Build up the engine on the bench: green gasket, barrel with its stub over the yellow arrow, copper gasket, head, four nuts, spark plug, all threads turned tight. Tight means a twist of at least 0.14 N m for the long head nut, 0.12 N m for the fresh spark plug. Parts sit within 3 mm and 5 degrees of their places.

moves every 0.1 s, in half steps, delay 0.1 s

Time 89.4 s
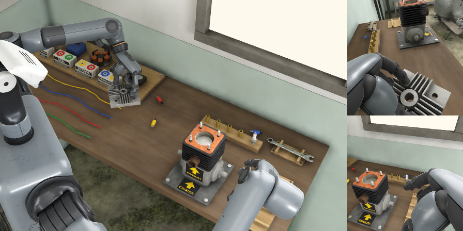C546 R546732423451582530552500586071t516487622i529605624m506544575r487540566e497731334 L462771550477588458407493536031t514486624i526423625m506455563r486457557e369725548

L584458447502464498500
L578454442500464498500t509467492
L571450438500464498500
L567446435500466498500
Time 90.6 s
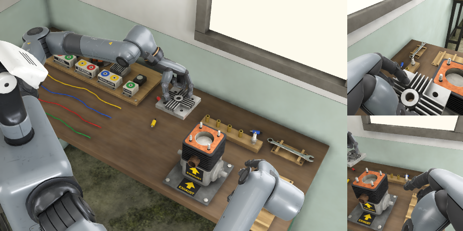C546 R546732423451582530552500586071t516487622i529605624m506544575r487540566e497731334 L507743513511589455407494464031t516486624i526423625m506455563r486457557e393723552

L498496500500498498500
hold
hold
hold
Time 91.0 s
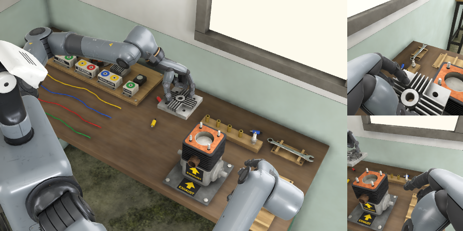C546 R546732423451582530552500586071t516487622i529605624m506544575r487540566e497731334 L507742512513589455408494462031t516487624i526423625m506455563r486457557e394723552

hold
L509498485
L522498468500502502500
L536500449
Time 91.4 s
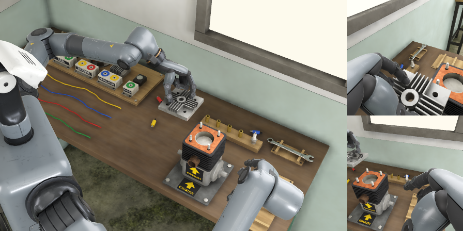C546 R545732423451582530552500586071t516487622i529605624m506544575r487540566e497731334 L509743510513588455408494462031t516487624i526423625m506455563r486457557e395724552

L547500434502502502500
L551500428
L549500428502502500500
L543504434502502500500t505467492
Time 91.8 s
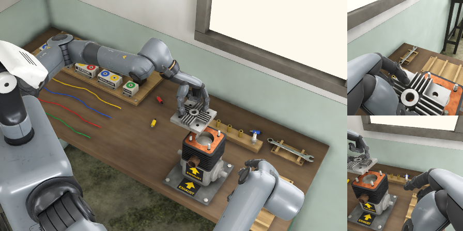C546 R546732423451582530552500586071t516487622i529605624m506544575r487540566e497731334 L519743496510589456407493464031t516486624i526423625m506455563r486457557e411727549

L536506445502500500500
L525506462
L512504479
L503502492
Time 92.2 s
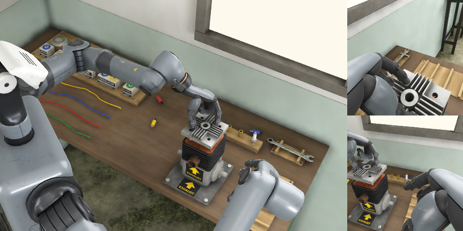C546 R546732423451582530552500586071t516487622i529605624m506544575r487540566e497731334 L527745485510590457407493464031t515486624i526423625m506455563r486457557e424729544

hold
hold
hold
hold
hold
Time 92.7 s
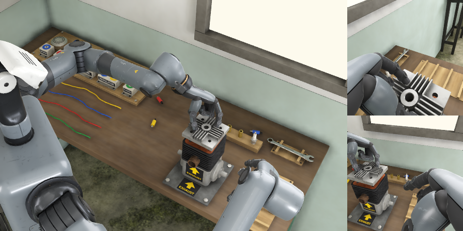C546 R546732423451582530552500586071t516487622i529605624m506544575r487540566e497731334 L527746485510590457407493464031t514486624i526423625m506455563r486457557e425730543

hold
L496494500
Lt508467492
L498496500
hold
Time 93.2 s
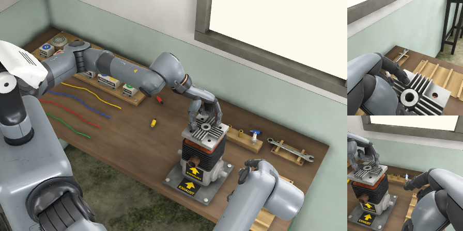C546 R546732423451582530552500586071t516487622i529605624m506544575r487540566e497731334 L527746485510590457407493464031t515486624i526423625m506455563r486457557e425730543

hold
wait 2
L500500500500498500500
L500504498500496502500
L498506498
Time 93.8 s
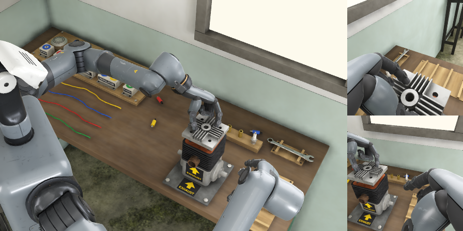C546 R546732423451582530552500586071t516487622i529605624m506544575r487540566e497731334 L527746485511590457407493463031t516486624i526423625m506455563r486457557e425730543

L498508500
L498508500
L498508500
L498506500
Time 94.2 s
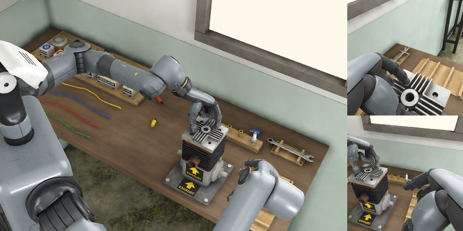C546 R546732423451582530552500586071t516487622i529605624m506544575r487540566e497731334 L527748485510590457408492462031t516486624i526423625m506455563r486457557e425731543

L500506500
L500508500
L498508500e496500502
L498508500e496498502
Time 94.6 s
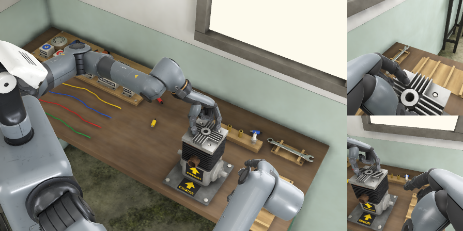C546 R546732423451582530552500586071t516487622i529605624m506544575r487540566e497731334 L527750485510590457408493462031t516486624i526423625m506455563r486457557e424732543

L498506500e498502500
L498508500e498504500
Le498502500
L500498500500500500500
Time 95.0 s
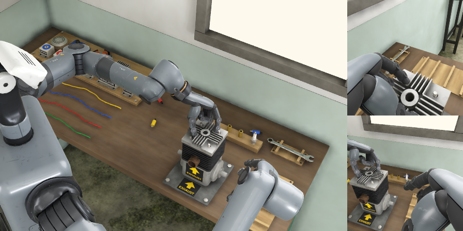C546 R545732423451582530552500586071t516487622i529605624m506544575r487540566e497732334 L527752485511590457408494462031t516486624i526423625m506455563r486457557e424732543

hold
Lt506460487i497538485
L500498500498500502500
Li497537486
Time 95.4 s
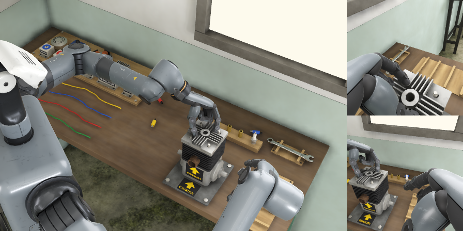C546 R546732423451582530552500586071t516487622i529605624m506544575r487540566e497731334 L527752485511590458408494462027t516484624i526425625m506455563r486457557e423732543

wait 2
L500500500
L500504500
L500506500
L500508500
L500510500
L500512500
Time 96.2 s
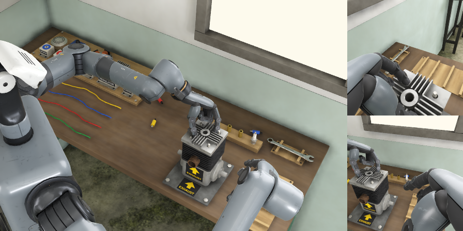C546 R545732423451582530552500586071t516487622i529605624m506544575r487540566e497731334 L527752485511590457407493463029t514485624i526424625m506455563r486457557e423732543

hold
L500498500
hold
hold
hold
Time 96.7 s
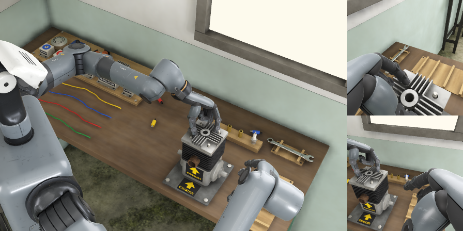C546 R546732423451582530552500586071t516487622i529605624m506544575r487540566e497731334 L527752485510590457408493462029t514485624i526424625m506455563r486457557e424732543

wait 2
L500502500t507472494i498527493
Lt501493499i499507499
Lt500501500i500499500
Lt500501500i500499500
Lt500501500i500499500
Lt500502500i500499500
Lt501507500i500494500m500501503r500501502
Lt502506500m500501507r500502506
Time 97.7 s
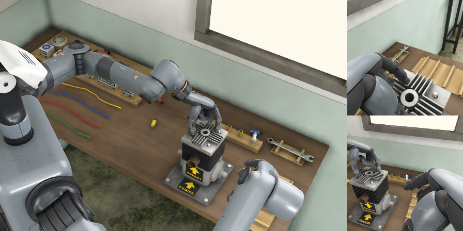C546 R546732423451582530552500586071t516487622i529605624m506544575r487540566e497731334 L527752485511590457408493462033t514487623i526421625m506455563r486457557e424732543

Lt503506500i501493500m500502507r500502507
L500500498t504506500i501492500m500500506r500501506
Li501491499m500499505r500501504
Lt503506500i501491499
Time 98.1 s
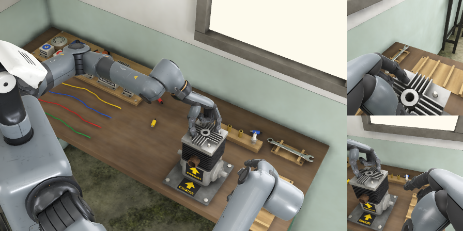C546 R545732423451582530552500586071t516487622i529605624m506544575r487540566e497731334 L527752485510590457408493463033t516488623i527420625m506457571r487459564e424732543

Li501490499
Lt502507500i501490500m500500501r500500501
Li501489500
Lt502508500
L502496500i501488500
